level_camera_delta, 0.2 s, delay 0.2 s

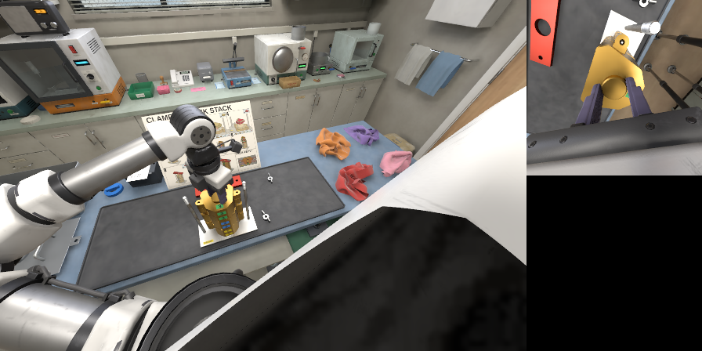R -130 409 287, 1 100 0, 81 0 -58, 35. Base. Camera 611, 0 75 66, 100 0 0

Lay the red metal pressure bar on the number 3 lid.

R500495501500500500512 B500500500
